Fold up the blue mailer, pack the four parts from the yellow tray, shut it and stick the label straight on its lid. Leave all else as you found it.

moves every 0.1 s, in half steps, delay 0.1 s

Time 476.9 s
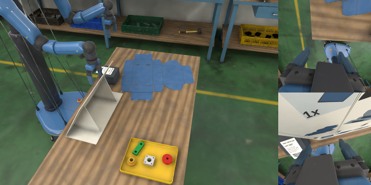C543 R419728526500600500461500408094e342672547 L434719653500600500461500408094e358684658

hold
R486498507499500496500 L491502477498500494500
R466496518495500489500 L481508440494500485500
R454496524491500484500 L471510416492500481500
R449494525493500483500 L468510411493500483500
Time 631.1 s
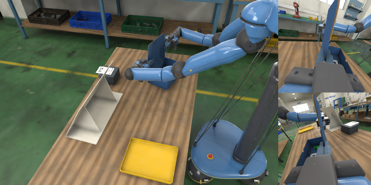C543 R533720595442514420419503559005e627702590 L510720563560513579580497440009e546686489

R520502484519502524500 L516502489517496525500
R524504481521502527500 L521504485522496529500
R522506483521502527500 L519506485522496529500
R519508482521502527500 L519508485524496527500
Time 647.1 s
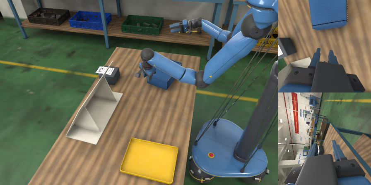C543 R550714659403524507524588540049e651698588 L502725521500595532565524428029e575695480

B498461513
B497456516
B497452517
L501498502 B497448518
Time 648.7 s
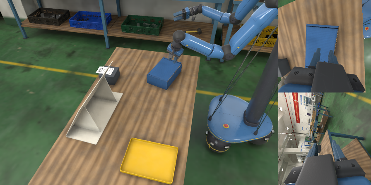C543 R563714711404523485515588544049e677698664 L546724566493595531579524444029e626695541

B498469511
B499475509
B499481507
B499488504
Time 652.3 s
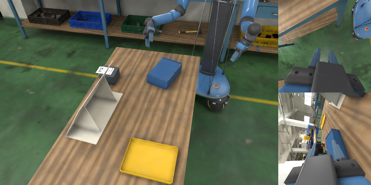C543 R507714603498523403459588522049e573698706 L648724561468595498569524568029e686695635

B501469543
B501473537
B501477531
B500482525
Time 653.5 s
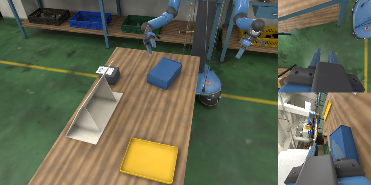C543 R510713583517524404455588514049e553698698 L656725570469595492554525580029e677695650

B511452500
B513446500
B514442500
B514438500
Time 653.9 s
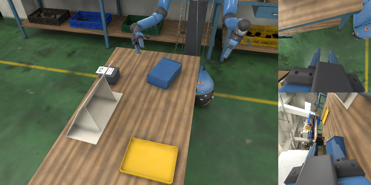C543 R488714585517523404455588514049e532698699 L634724571469595492554525580029e656695652

B514435500
B515434501
B515435500
B514437500
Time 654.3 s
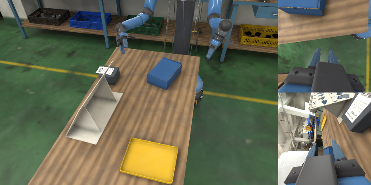C543 R459714586517523404455588514049e503698701 L605724573470595492554524580029e627695654

B513440500
B513444501
B512450500
B510457500
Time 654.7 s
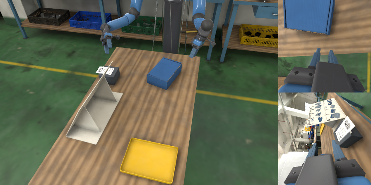C543 R432714588517523404455588513049e476698703 L578724575470595492554524580029e600695656

B508465500
B506474500
B504483500
B501492500
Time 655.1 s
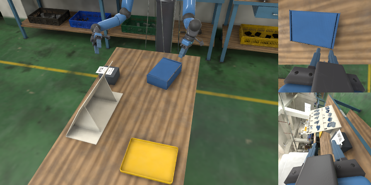C543 R415714589518523404456589513049e460698704 L561724576470595492554524580029e584695656

hold
hold
hold
hold
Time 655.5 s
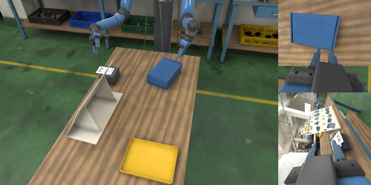C543 R414714590517523404455588513049e458698704 L560724576470595492554524580029e582695657

hold
hold
hold
hold
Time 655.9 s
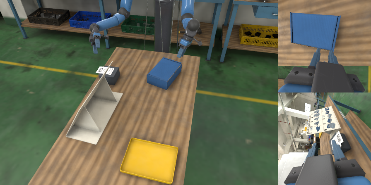C543 R413714589517523404455588514049e458698704 L559724576470595492554524580029e582695657

R506540484500498500500
R509584467
R508600463500498500500
R506592469
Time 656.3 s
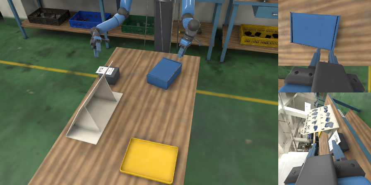C543 R415723586518523404455589513049e456697701 L560724576469595492554525580029e582695657

R503556483501500502500
R502518496
hold
hold
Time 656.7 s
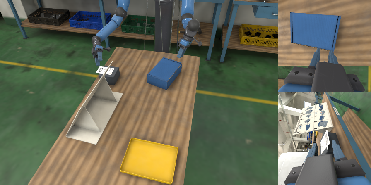C543 R415736581519523405455588512049e452693695 L559725576470595492554524580029e582695657

hold
hold
hold
R499500498
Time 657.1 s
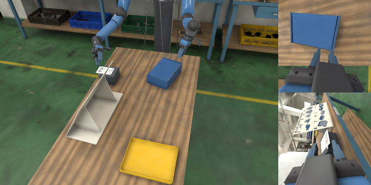C543 R416736582519523405455588513049e452693695 L559724576470595492554524580029e582695657

hold
hold
hold
R503502483
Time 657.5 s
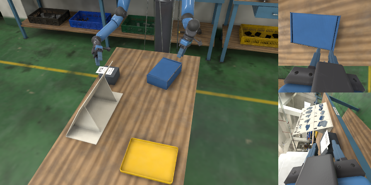C543 R415736582519524405455588513049e452693695 L559724576470595492554524580029e582695657

R506506469
R507508464
R507508468
R504504481
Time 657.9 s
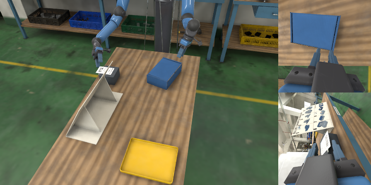C543 R417737576519523405455588513049e450689689 L559724576470595492554524580029e582695657

R501500494
hold
R501500502500500500460
R500500500500500500460
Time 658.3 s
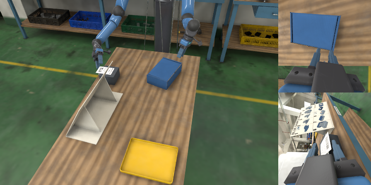C543 R417737574519523405455588513049e449687687 L559724576470595492554524580029e582695657

R500500500500500500460
R500500500500500500460
hold
hold
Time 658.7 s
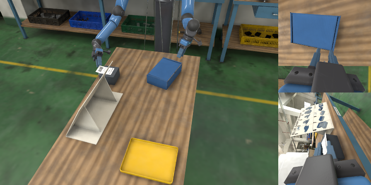C543 R417738574519523405455588513011e449687687 L559724576470595492554524580029e582695657

hold
hold
hold
hold
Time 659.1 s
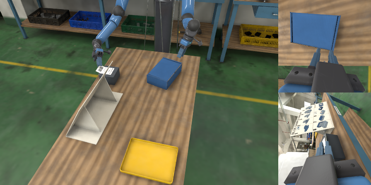C543 R417738573519523405455588513008e449687686 L560724576469595492554524580029e582695657

R500494500
R500474500
R500452500
R498442501
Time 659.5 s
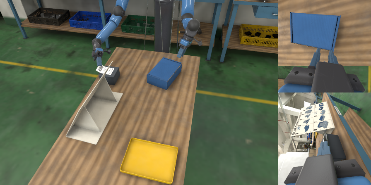C543 R417736573519524405455588513000e450688688 L559725576470595492554524580029e582695657

R501440502
R503440501
R512444499 L501500497
R540458499500502500500 L502502492502500499500
